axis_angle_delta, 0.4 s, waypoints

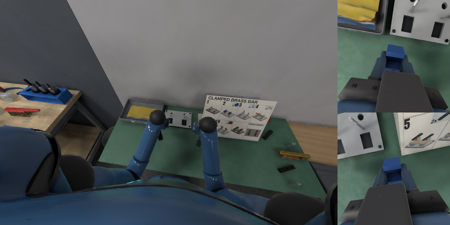R 456 -125 969, 36 -1 -93, -1 -100 0, 35. L 458 106 963, 34 0 -94, -1 -100 0, 35. Base. Head 9 54. Camera 103 14 1621, 57 9 -81, 15 -99 0

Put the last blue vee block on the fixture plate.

right position: -0.1 -0.2 0.1; rotation: 0.76 -0.64 0.05 0.2; gripper: 2.5
left position: -0.1 -0.2 0.2; rotation: 0.77 -0.64 0.06 0.2; gripper: 0.0
base: 0.0 1.4 0.0
